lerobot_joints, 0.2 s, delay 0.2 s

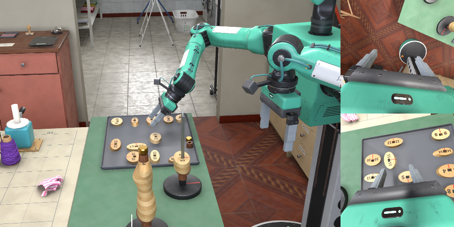R joints 78 62 -101 122 32 -65 85, 586 -305 939, 64 -8 -76, -13 -99 -1, 65. L joints 150 75 -126 117 112 -103 40, 431 416 1228, 0 0 -100, 0 -100 0, 110. Torso joints 687. Base. Camera 906 1199 1714, -23 -87 -44, -97 26 -1
{"right_j1.pos": 78.3, "right_j2.pos": 62.2, "right_j3.pos": -101.3, "right_j4.pos": 121.9, "right_j5.pos": 31.7, "right_j6.pos": -65.4, "right_j7.pos": 85.1, "right_grip.pos": 59, "left_j1.pos": 149.7, "left_j2.pos": 74.9, "left_j3.pos": -126.4, "left_j4.pos": 117.0, "left_j5.pos": 112.3, "left_j6.pos": -103.2, "left_j7.pos": 40.0, "left_grip.pos": 100, "t1.pos": 687.3, "forward.pos": 0.0, "left.pos": 0.0, "turn_left.pos": 0.0}

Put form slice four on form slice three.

{"right_j1.pos": 76.4, "right_j2.pos": 60.4, "right_j3.pos": -99.5, "right_j4.pos": 119.4, "right_j5.pos": 32.6, "right_j6.pos": -81.4, "right_j7.pos": 103.2, "right_grip.pos": 59, "left_j1.pos": 149.7, "left_j2.pos": 74.9, "left_j3.pos": -126.5, "left_j4.pos": 117.0, "left_j5.pos": 112.3, "left_j6.pos": -103.1, "left_j7.pos": 40.0, "left_grip.pos": 100, "t1.pos": 688.0, "forward.pos": -0.1, "left.pos": 0.0, "turn_left.pos": 0.0}
